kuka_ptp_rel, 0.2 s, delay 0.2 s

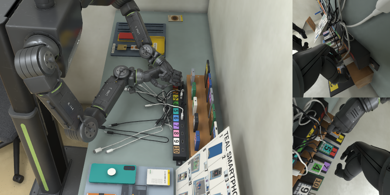R joints 18 6 -69 98 -66 -66 2, 483 55 140, 85 -51 -14, 52 83 17, 5, tips 15 27 91, 15 52 92, 5 36 62, -9 34 55, -18 33 50. L joints 52 56 -98 102 -68 -26 55, 537 174 62, 94 6 -34, -6 100 0, 13, tips 14 -21 91, 14 -58 92, 5 -36 62, -9 -34 54, -18 -33 50. Torso joints 791. Base. Camera 492 -991 1109, -7 70 -71, 99 11 0

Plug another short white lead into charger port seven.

R: GRIP(4.7)
L: PTP_REL {A1 -0.42, A2 2.29, A3 -0.70, A4 4.68, A5 2.60, A6 -1.82, A7 -3.93}
L: GRIP(12.7)
